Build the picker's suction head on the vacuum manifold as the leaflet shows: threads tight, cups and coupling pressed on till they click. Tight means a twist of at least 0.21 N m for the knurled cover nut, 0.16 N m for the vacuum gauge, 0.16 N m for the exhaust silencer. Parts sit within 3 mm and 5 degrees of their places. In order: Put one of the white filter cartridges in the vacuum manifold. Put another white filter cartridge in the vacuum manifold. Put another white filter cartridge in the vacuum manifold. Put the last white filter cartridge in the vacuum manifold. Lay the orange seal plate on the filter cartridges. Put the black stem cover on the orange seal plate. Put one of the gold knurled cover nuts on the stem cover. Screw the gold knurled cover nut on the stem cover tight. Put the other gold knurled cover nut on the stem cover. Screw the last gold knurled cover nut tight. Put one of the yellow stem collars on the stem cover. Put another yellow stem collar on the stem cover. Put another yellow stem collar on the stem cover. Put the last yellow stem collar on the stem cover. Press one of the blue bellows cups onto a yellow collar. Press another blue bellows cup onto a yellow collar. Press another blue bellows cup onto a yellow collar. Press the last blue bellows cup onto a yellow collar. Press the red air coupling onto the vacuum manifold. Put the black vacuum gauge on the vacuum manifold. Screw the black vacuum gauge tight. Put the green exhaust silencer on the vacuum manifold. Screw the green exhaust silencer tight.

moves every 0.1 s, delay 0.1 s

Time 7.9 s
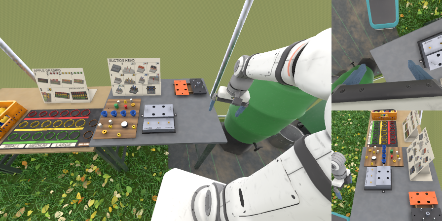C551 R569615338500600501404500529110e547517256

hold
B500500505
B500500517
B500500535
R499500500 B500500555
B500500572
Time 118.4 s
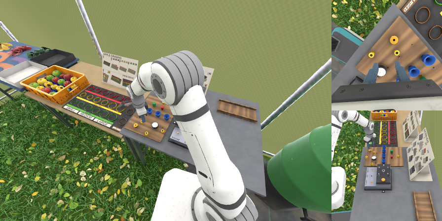C551 R461660362500600500457500590043e505543303

R469519503500493500500
R478519502500497500500
R488515501
R495510501
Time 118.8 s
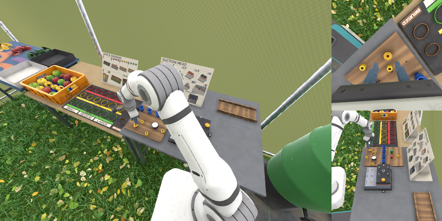C551 R449668363501600500449500586043e496552306

R499505500
hold
hold
hold
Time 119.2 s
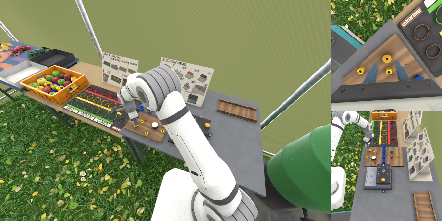C551 R448670363500600500449500586043e495554307

R500503500
R500508500
R499516500
R498521499500499501500
R499522499
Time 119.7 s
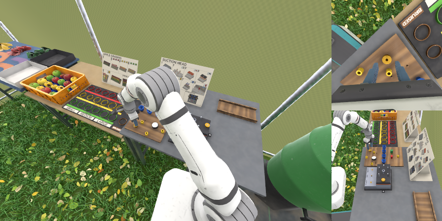C551 R448673364500600500449500586043e494556309

R500519499
R500513500
R500508500
R500504500
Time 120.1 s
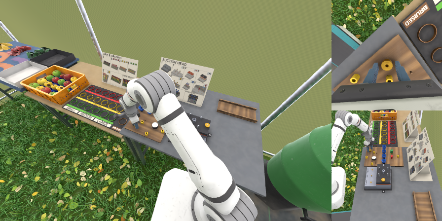C551 R447681363500600500448499586043e492560311

hold
hold
R500499500500500500460
R500499500500500500460
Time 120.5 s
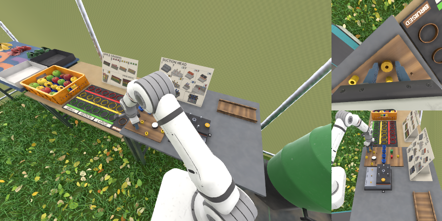C551 R447682363500600500448499586043e492560311

R500499500500500500460
R500500500500500500466
hold
hold
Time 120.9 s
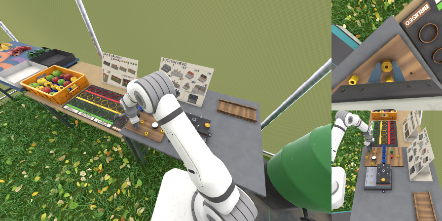C551 R447682363500600500448499586028e492560311

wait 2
R500495500
R502488500
R509481500500498500500
R518477501500494500500
R523478502500488500500
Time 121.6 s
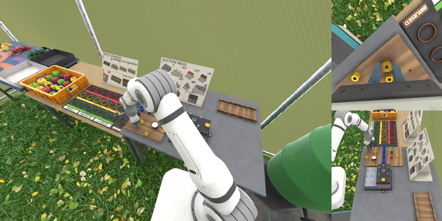C551 R449678363500600500447499585028e493557310

R524483502500483500500
R522488501500481499500
R520490501500481499500
R519491501500481500500
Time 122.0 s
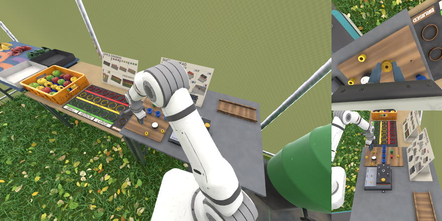C551 R458670364500600501430499572028e500550308

R519492501500480500500
R519492501500480500500
R519492501500481499500
R519493501500481499500
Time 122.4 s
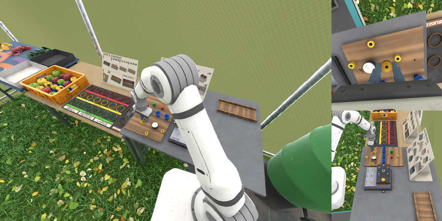C551 R466667364500600501413499549028e505546307

R520493501500481500500
R520493501499480500500
R519493501500480500500
R519493501500481500500
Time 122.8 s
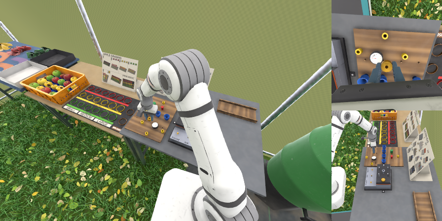C551 R474664365500600501403500523028e510543306

R519493501500481500500
R520493502500481499500
R519494501500480499500
R520494501500480500500
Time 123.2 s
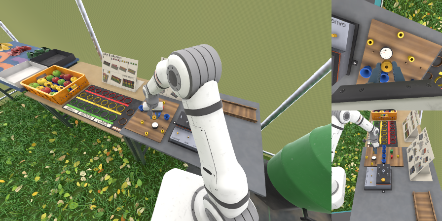C551 R482661365500600501400500495028e514540305

R520494501500480500500
R520494502500481500500
R519495501500481500500
R519495501500481500500
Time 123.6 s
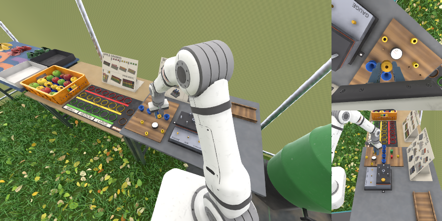C551 R491659366500600501405500467028e519538304

R520495501500480499500
R520495501500480499500
R520495501500481500500
R520495501500481500500
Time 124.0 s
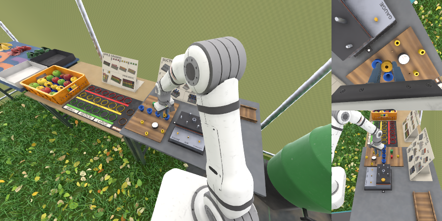C551 R499657366500600501419501442028e524536303

R520495502500481500500
R520496501500480500500
R520496501500480500500
R520497501500480499500
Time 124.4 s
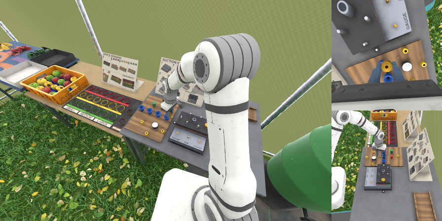C551 R507656367500600501438501422028e528534301

R520497502500481499500
R523498502500481500500
R526498501500481500500
R527501501500485500500
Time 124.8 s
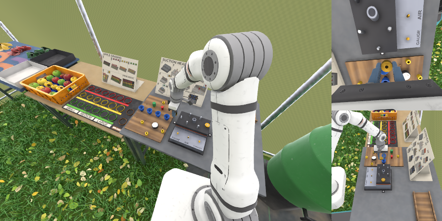C551 R516655367500600501462501407028e532533301

R524503501500490500500
R517506502500495500500
R509506501
R503504500
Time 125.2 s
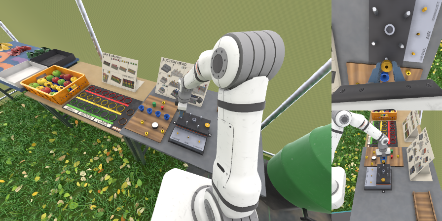C551 R526656368499600501478501403028e536533302

hold
hold
hold
R499500500
R499501500
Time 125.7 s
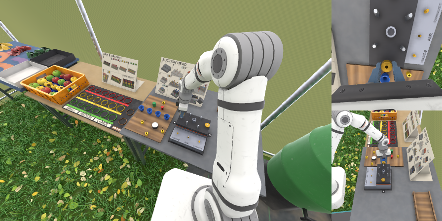C551 R526657368500600501478501403028e537533302

R498502500
R499504499
R499505499
R500505500
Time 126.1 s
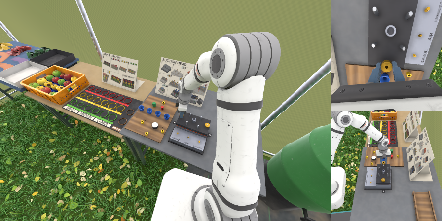C551 R526658368500600501478501403028e536533303

R500505500
R500505500
R500505499
R500505500
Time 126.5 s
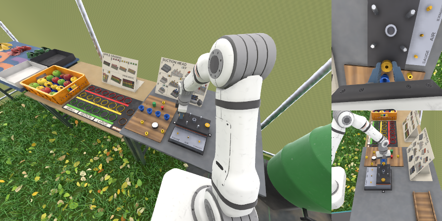C551 R526661368500600501478501403028e536534304

R500505500
hold
R500502499
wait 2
R500502500500523500500
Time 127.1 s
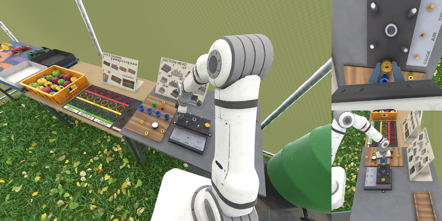C551 R526662368500600501478501403027e536535305

R500502500500546500500
R500502500500557500500
R500502499500558500500
R500502499500558500500
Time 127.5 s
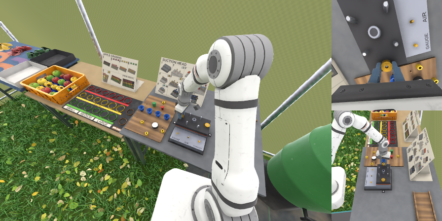C551 R526662368500600501433501426027e536535306

R500502499500558500500
R500502499500558500500
R500502499500559501500
R500502499500559501500
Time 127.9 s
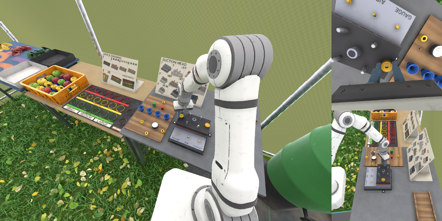C551 R526662368500600501400500499027e536535305

R499502499500559500500
R499502499500558500500
R499502499500558501500
R499502499500559500500
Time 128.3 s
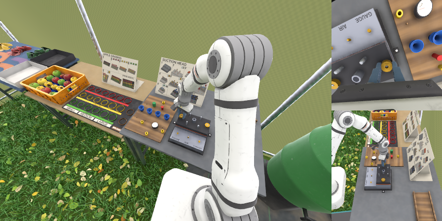C551 R526662368500600501431500573027e536535306

R499502499500559500500
R499501500500558500500
R499501500500558500500
R499501500501559500500
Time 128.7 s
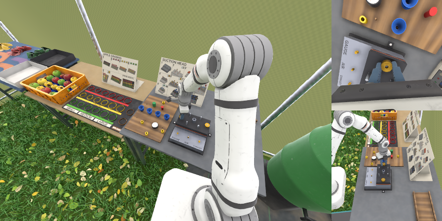C551 R526662368500600500507500600027e536535306

R499501500501559500500
R499501500500558500500
R499500500500554500500
R499500500501536500500
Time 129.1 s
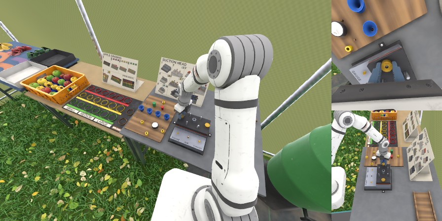C551 R526662368500600500578500562027e536535306

hold
R499500500500503500500
hold
hold
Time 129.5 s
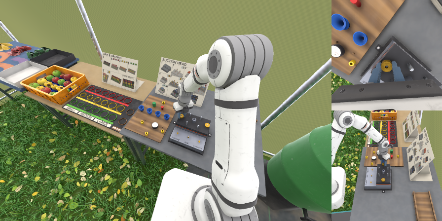C551 R526662368500600501594500535027e536535305

R499501500500500500515
R499501500500500500509
hold
R500500500
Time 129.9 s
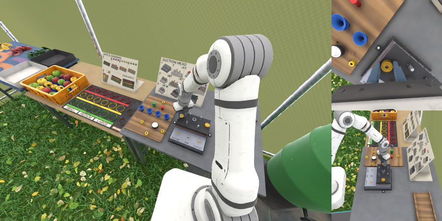C551 R526662368500600501594500535037e536535306

R500499500500496500500
R500499500500478500500
R500500500500458500500
R500500500500448500500
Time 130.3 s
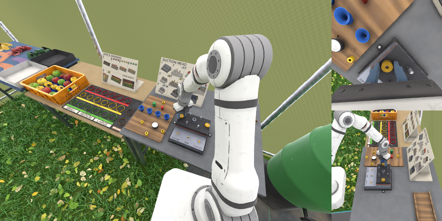C551 R526662368500600501585500553036e536535306

R500500500500446500500
R500500500500445500500
R500500500500445500500
R500499500500445500500
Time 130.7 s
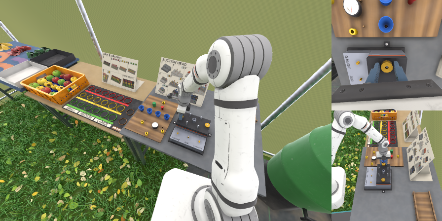C551 R526662368500600501523499597036e536535306

R500499500500445500500
R500500500500445500500
R500500500500445500500
R500500499500445500500
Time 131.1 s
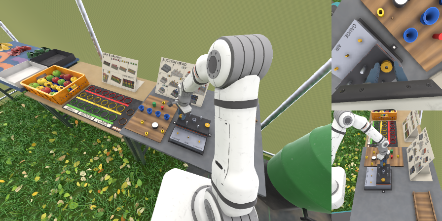C551 R526662368500600501447499585036e536535305

R500500499500446500500
R500500500499446500500
R500500500499445500500
R500500500500445500500
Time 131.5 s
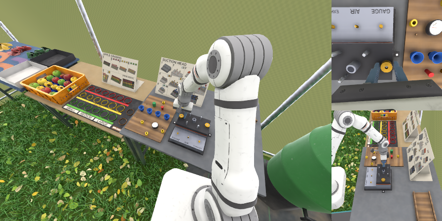C551 R526662368500600501403500523036e536535306

R500500500500445500500
R500499500500445500500
R500500500500445500500
R501500500500446500500
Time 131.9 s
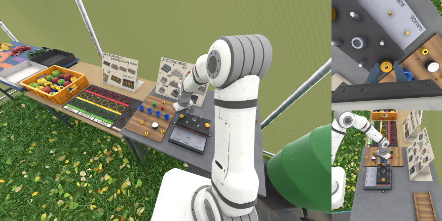C551 R526662368500600501415500447036e536535306

R500500500500446500500
R500500500500445500500
R500500500500445500500
R500499500500445500500
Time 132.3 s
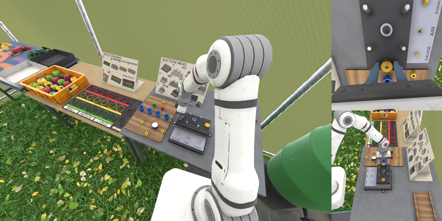C551 R526662368500600501477500403036e536535306

R500499500500445500500
R500500500500445500500
R500500499500445500500
R500500500500445500500
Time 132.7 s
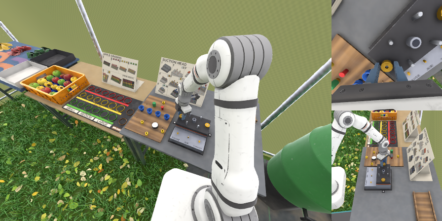C551 R526662368500600500552500415036e536535306

R500499500500449500500
R500500500500467500500
hold
hold
